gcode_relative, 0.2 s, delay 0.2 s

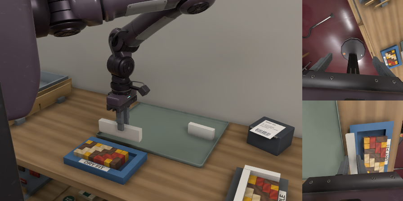R 220 -432 970, 0 0 -100, -52 86 0, 20. L 373 42 1257, 0 0 -100, 0 -100 0, 110. Base. Camera -606 -36 1470, 78 -48 -41, -52 -86 1

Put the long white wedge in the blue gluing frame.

T1 G91 G1 X-0.2 Y7.0 Z-3.0 A0.0 B0.0 C0.0 S11.6
T2 G91 G1 X0.1 Y-0.4 Z0.0
